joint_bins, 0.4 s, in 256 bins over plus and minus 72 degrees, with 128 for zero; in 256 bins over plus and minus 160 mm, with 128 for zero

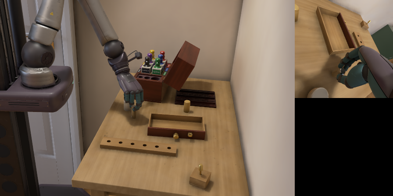R joints -49 28 -34 133 -63 23 130, 408 11 54, 0 -1 -100, 63 -77 0, 14, tips 15 30 125, 24 59 126, 6 59 126, -10 40 66, -22 39 60. Torso joints 666. Base. Camera 443 -1122 667, 1 89 -45, 100 0 3

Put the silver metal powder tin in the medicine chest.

129 124 129 128 130 131 124 0 129 138 124 127 125 126 128 123 125 128 128 126 129 128 125 128 128 128 128
